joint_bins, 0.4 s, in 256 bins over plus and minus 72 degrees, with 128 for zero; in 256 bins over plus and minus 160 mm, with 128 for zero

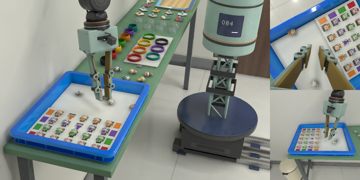R joints 26 63 68 18 45 -91, 974 -382 78, 18 15 -97, 79 -61 5, 26. Torso joints 201. Camera 2162 67 847, -83 -23 -51, -28 96 3

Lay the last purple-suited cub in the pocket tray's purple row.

132 126 137 128 128 105 38 128
